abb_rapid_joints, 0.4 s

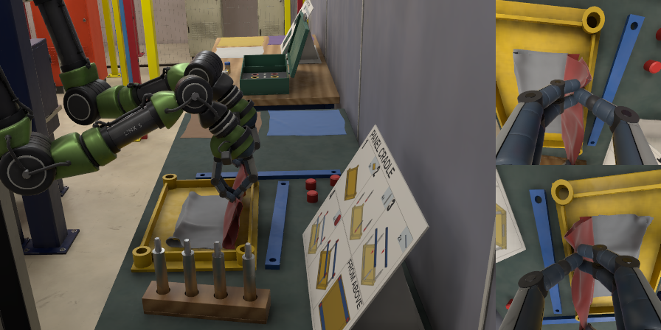R joints -17 7 107 -11 -74 -164, 549 -102 128, 1 0 -100, -100 1 -1, 0, tips 0 -3 142, 12 7 144, -12 6 144. L joints -19 8 105 -13 -74 -162, 551 82 128, 1 0 -100, 100 -1 1, 0, tips 0 3 141, 12 -6 144, -12 -7 145. Torso joints 717. Base. Camera 633 -1183 668, -5 91 -40, 100 3 -4
T_ROB_R: MoveAbsJ [-16.8,6.7,106.7,-11.4,-74.2,-163.5], vmax, fine, tool0;
T_ROB_R: g_MoveTo 0.0;
T_ROB_R: Set_thumb [0.0,-3.2,141.9];
T_ROB_R: Set_index [11.5,7.1,144.4];
T_ROB_R: Set_middle [-11.5,5.9,144.1];
T_ROB_L: MoveAbsJ [-19.4,7.9,105.2,-12.9,-74.3,-162.0], vmax, fine, tool0;
T_ROB_L: g_MoveTo 0.0;
T_ROB_L: Set_thumb [0.0,3.0,141.1];
T_ROB_L: Set_index [11.5,-6.3,144.3];
T_ROB_L: Set_middle [-11.5,-6.7,145.1];
Set_torso [716.8];
Set_base [0.0,0.0,0.0];

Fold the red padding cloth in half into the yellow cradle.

T_ROB_R: MoveAbsJ [-16.6,7.2,106.2,-11.2,-74.4,-163.7], vmax, fine, tool0;
T_ROB_R: Set_thumb [0.0,13.1,132.3];
T_ROB_R: Set_index [11.5,-6.2,138.3];
T_ROB_R: Set_middle [-11.5,-7.3,137.8];
T_ROB_L: MoveAbsJ [-19.3,8.5,104.5,-12.8,-74.6,-162.2], vmax, fine, tool0;
T_ROB_L: g_MoveTo 0.2;
T_ROB_L: Set_thumb [0.0,-11.0,133.0];
T_ROB_L: Set_index [11.5,6.6,138.2];
T_ROB_L: Set_middle [-11.5,7.5,137.7];
